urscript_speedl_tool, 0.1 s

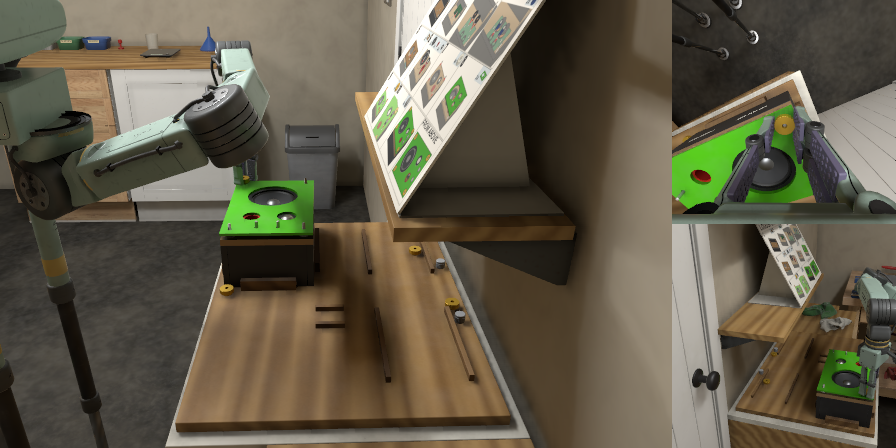R -202 434 1145, 0 100 0, 40 0 92, 23. Base. Camera 590, 0 44 90, 100 0 0

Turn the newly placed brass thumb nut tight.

speedl(in_tool([0.000, 0.000, 0.000, 0.00, 0.00, 2.02]), a=5)
rq_move(255)
set_base([0.000, 0.000, 0.00])
